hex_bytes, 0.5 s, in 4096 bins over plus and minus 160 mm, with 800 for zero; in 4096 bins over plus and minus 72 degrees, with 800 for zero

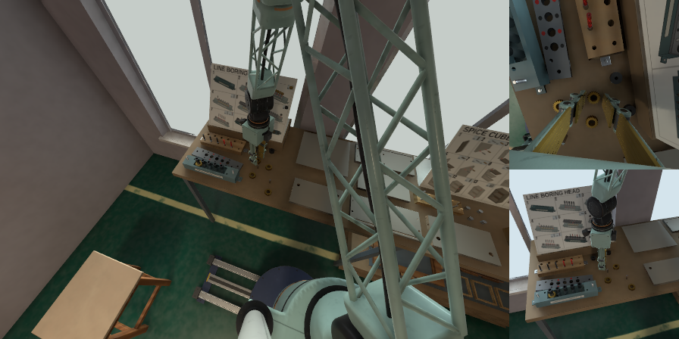R 16 745 559, 0 100 0, 63 0 77, 44. Base. Camera 781, 0 84 55, 100 0 0

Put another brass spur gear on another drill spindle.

8018018438027FD80EFA8800800800
